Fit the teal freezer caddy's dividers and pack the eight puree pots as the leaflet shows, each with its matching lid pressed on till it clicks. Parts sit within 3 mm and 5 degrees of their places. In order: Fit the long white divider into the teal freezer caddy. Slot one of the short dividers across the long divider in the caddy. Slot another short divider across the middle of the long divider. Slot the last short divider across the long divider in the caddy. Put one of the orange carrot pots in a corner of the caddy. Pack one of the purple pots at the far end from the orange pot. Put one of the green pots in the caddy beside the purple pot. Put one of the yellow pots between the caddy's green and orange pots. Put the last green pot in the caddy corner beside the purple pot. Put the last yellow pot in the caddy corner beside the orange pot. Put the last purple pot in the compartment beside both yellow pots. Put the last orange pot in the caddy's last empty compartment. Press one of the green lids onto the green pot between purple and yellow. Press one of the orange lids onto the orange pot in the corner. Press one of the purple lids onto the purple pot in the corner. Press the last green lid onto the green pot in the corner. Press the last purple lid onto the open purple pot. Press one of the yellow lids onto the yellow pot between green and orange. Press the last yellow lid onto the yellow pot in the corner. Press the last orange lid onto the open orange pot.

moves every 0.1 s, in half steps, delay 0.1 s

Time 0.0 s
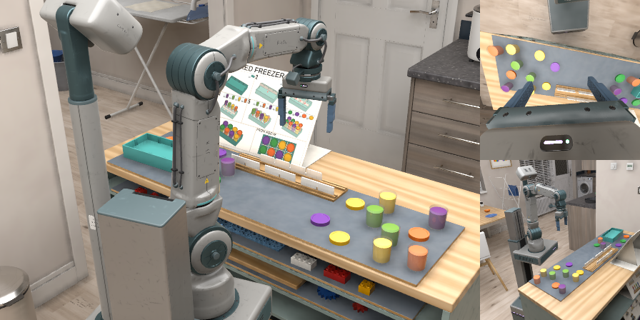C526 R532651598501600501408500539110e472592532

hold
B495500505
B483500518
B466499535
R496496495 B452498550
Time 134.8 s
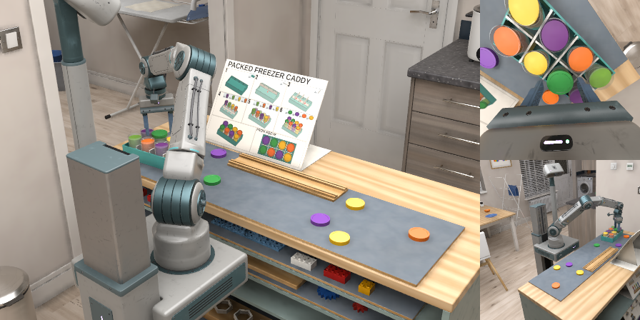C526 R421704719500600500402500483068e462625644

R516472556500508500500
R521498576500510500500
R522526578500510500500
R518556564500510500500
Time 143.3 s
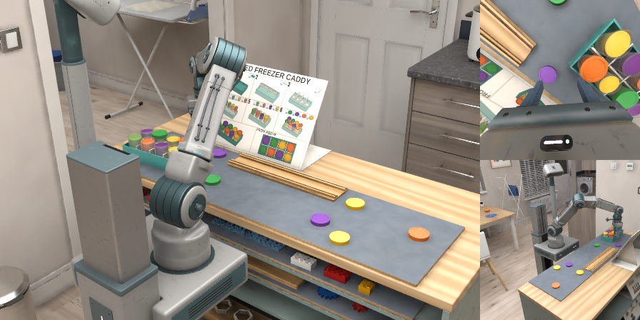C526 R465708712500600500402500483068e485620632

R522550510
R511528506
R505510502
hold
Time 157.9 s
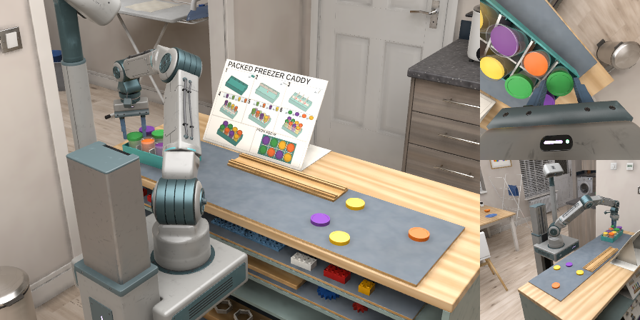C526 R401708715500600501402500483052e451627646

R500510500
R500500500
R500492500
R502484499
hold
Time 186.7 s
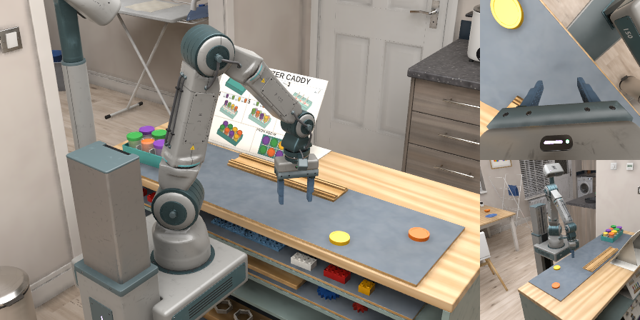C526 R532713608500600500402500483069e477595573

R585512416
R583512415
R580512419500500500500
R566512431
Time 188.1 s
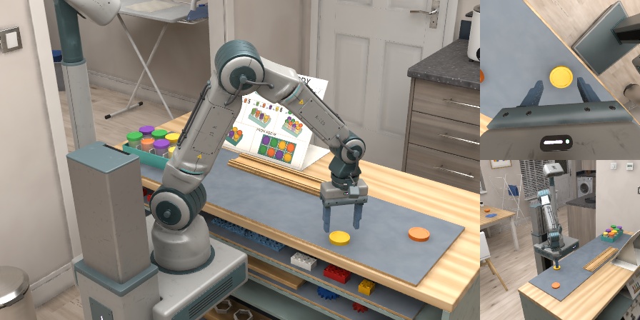C526 R556717584500600500402500482069e493601564

R497540499
R497534499
R497520499
hold
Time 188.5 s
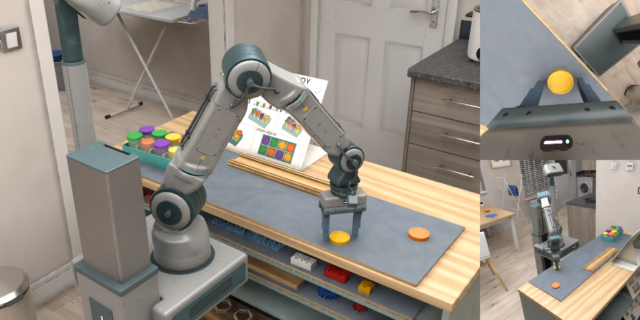C526 R555724584500600500402500483069e497603563

hold
R500498500500500500471
hold
hold
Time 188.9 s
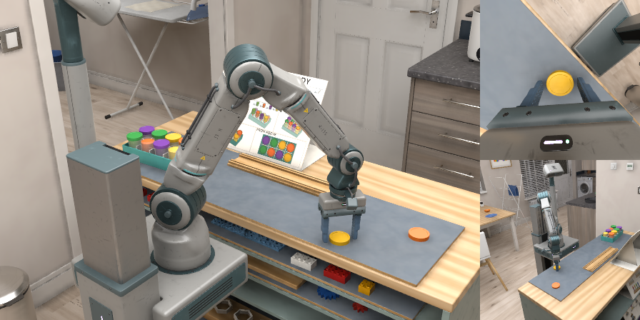C526 R555725584500600500402500483053e497603563

hold
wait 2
R500492500
R495482504
R474468525
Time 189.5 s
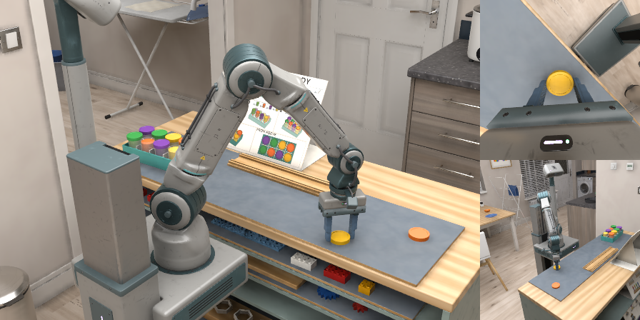C526 R555723584500600500402500483053e495602563

R447462548
R424466566
R415476575
R412484578
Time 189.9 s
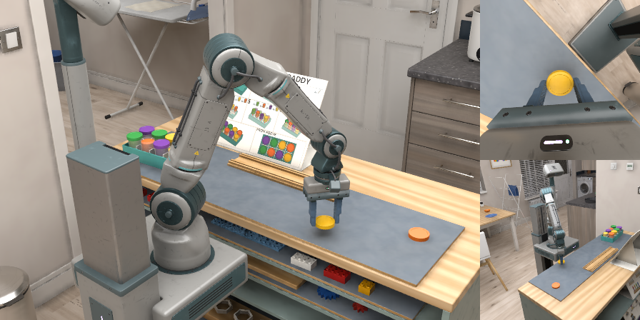C526 R542716596500600500402500483053e483597570

R410486579
R412486578500500500500
R412484578
R412484578
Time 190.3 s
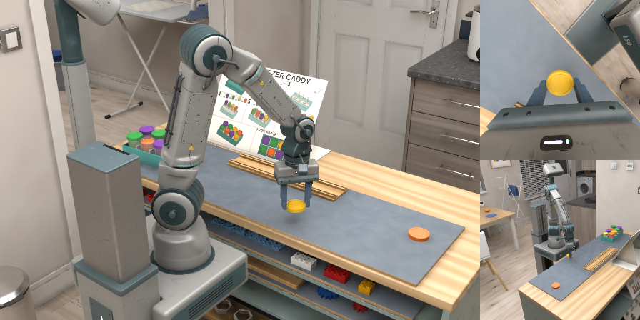C526 R524713612500600500402500482053e471594576

R412484578
R412484578
R415484579
R415486579
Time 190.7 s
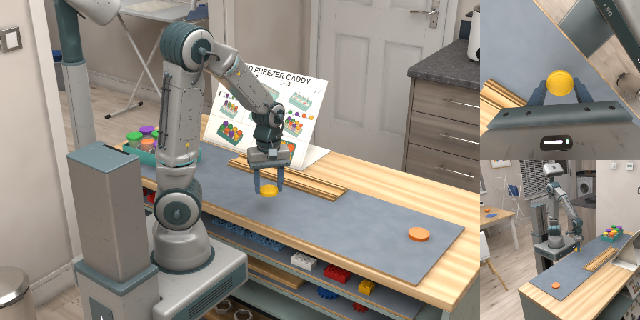C526 R506710628500600500402500483053e462593579

R415486579
R413484580
R413484580
R413484580500500500500e525504517
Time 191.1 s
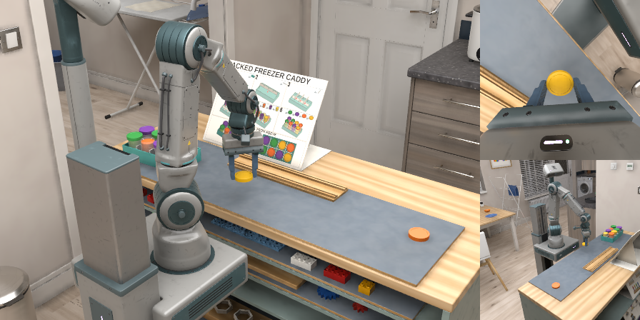C526 R488707645500600500402500483053e461593582

R415484579e537506525
R415484579e544510535
R413486580e543514547
R413486580502500499500e540518556
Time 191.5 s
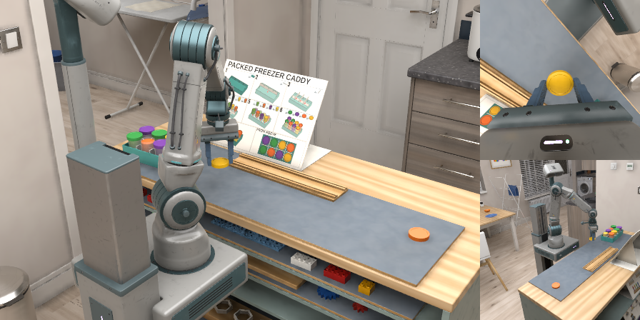C526 R470704661500600500402500483053e469595589

R413486580
R413484580
R413484580
R414484578
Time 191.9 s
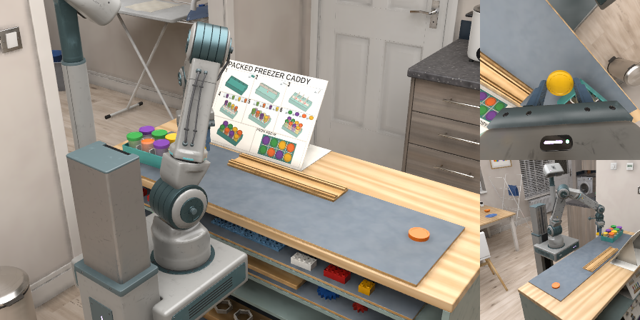C526 R452701677500600500402500483053e475600603

R417486574
R432488563
R450492546
R473496523
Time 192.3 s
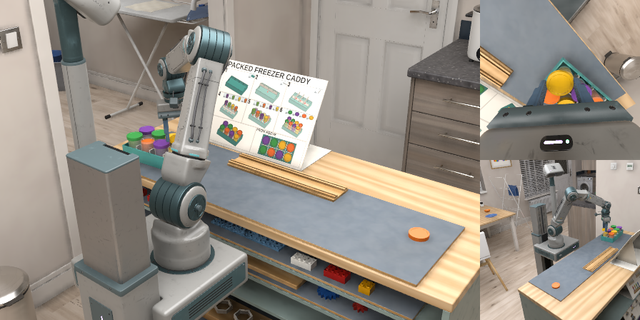C526 R438698690500600500402500483053e473606617

hold
hold
hold
hold
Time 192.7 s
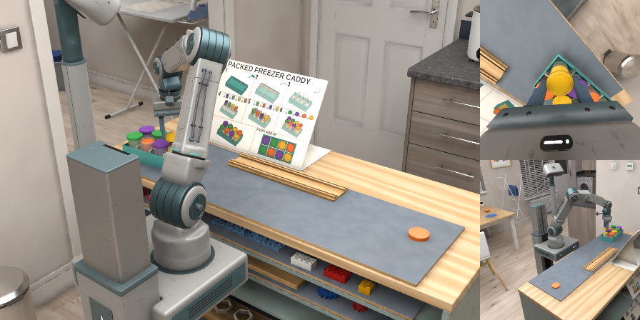C526 R437698691500600500402500483053e473606618

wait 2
R501512497
R502524495
R502532495
R501530497
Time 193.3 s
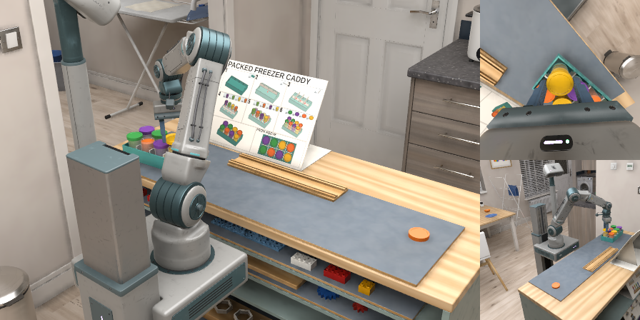C526 R437702690500600500402500483053e473607619

R500524500
R500518500
R502518499
R502520499
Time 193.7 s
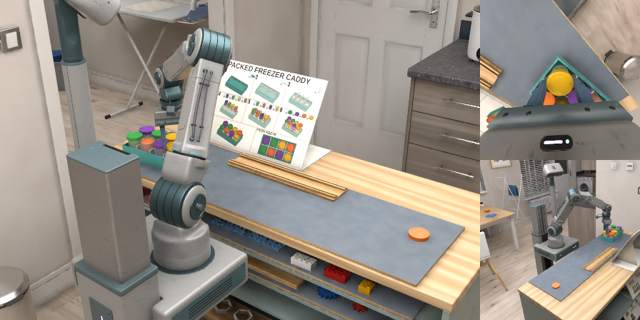C526 R437707690500600500402500483053e473608621

R500522500
R500524500
R500524500
hold
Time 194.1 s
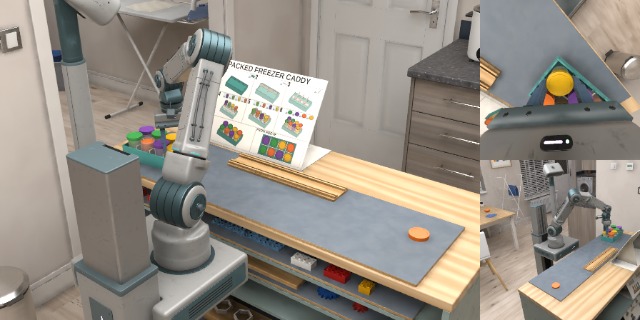C526 R437708690500600501402500483053e473608621

R500512500e506506504
R500500500e506502499
R500492500
R500486500
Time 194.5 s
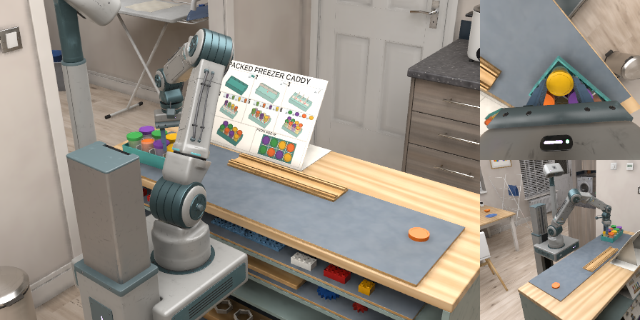C526 R437707690500600500402500483053e474608621

R500486500
hold
hold
hold
hold
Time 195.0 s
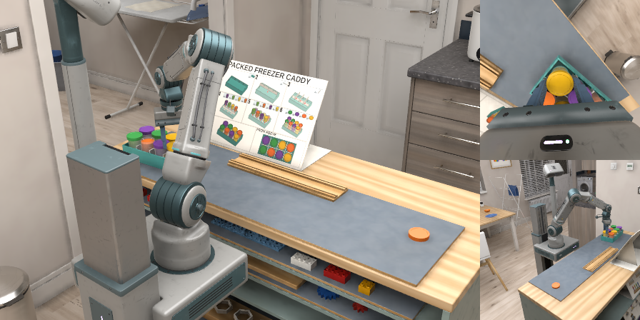C526 R437706690500600500402500483053e474608620

R500504500
R500510500
R500512500
R500508500500500500515
R502504499
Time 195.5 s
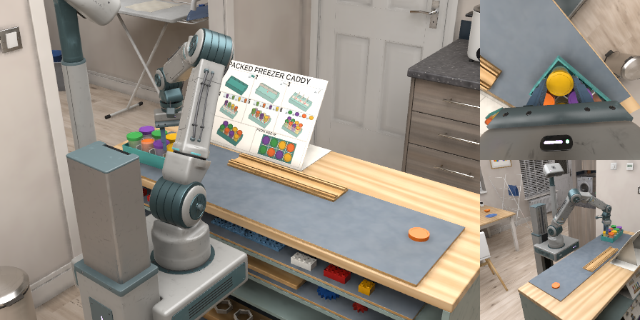C526 R437708690500600500402500483053e474608621

hold
hold
hold
hold
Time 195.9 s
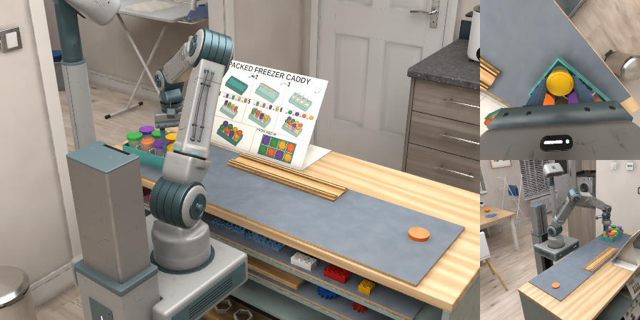C526 R437708690499600500402499483068e474608621

hold
hold
R500482500
R505466496
R532462479
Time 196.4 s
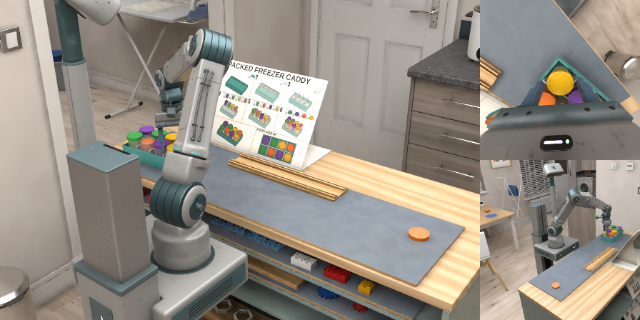C526 R437705690500600500401500483068e474607620

R567472459
R594488445
R599502438e518474426
R601510437
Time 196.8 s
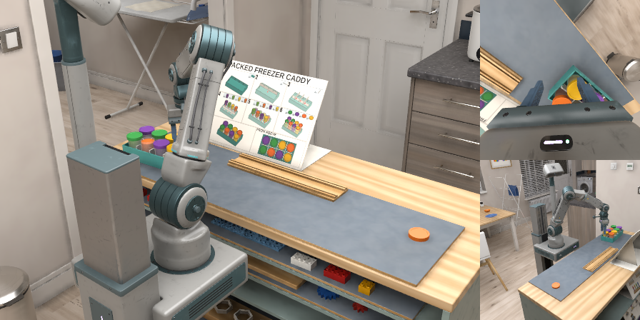C526 R453702680500600500402500483068e476601606

R601510437
R601510437
R601510437
R602510439
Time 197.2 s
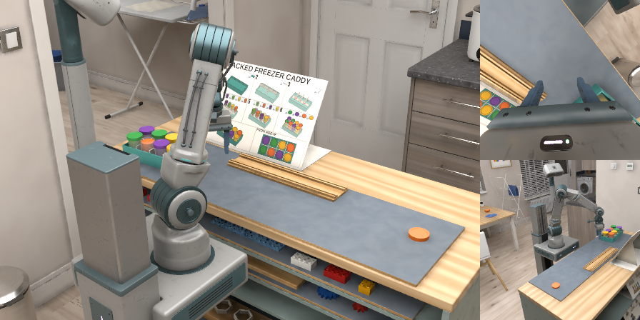C526 R474704668500600501402500483068e476597593

R602510439
R602510439e510496463
R603510437498500501500e516498467
R603510437
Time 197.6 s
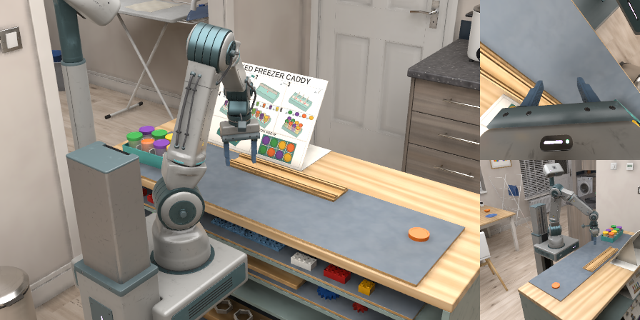C526 R495706655500600500402500482068e477596585

R602510439
R600510440
R602510439
R602510439500500500500
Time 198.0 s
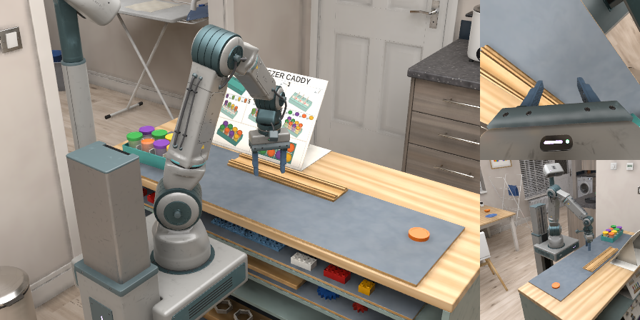C526 R516708642500600500402500482068e482597580

R604510438
R602510439e550518469
R601510437
R602510439
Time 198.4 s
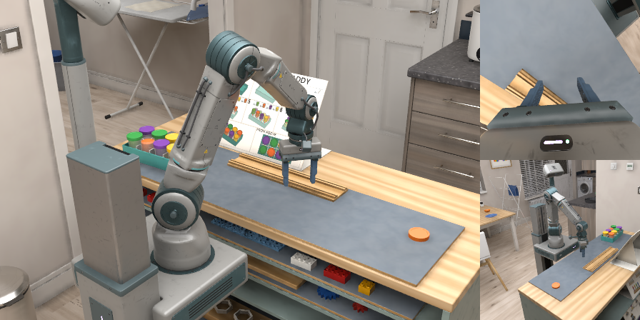C526 R537710630499600500402500482068e491600574

R602510439
R602512439
R604512438
R602510439
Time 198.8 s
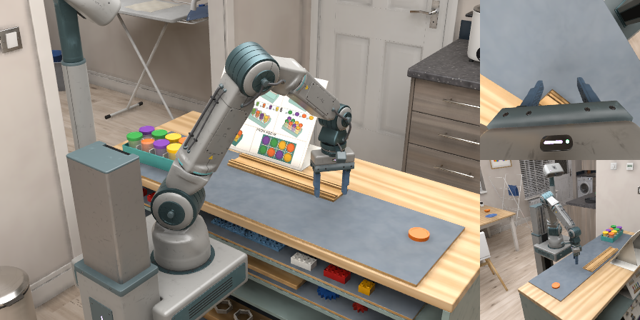C526 R558712617500600500402500482068e502606569

R602510439
R602510439e558544468
R602510439500500500500
R602510439
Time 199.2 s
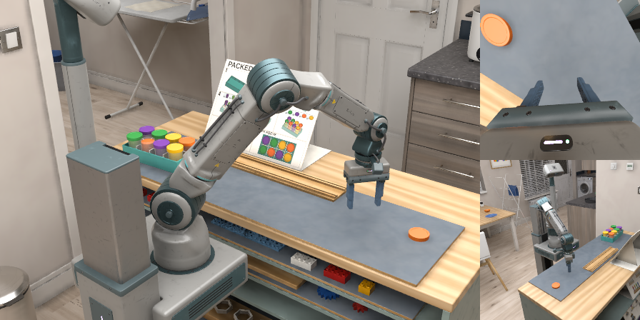C526 R579714604500600500402500482068e514615562

R602510439
R601510442
R597510443
R580508453
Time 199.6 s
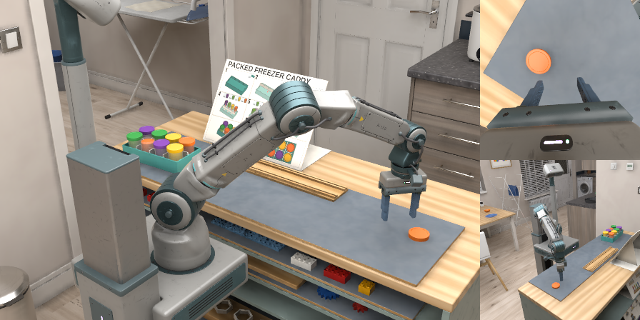C526 R600716592499600500402499482068e525626558

R559506465
R531504482
hold
R500500500
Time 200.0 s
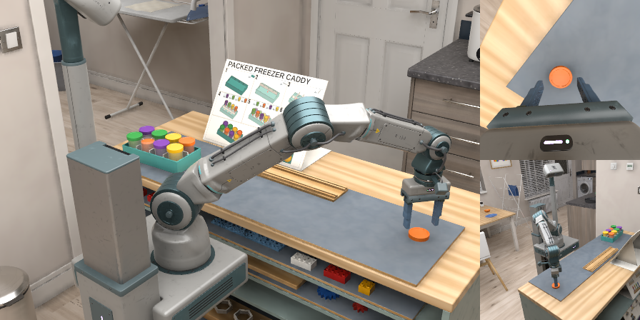C526 R608717587500600500402500482068e529632558

hold
hold
hold
R500514500
R497530499
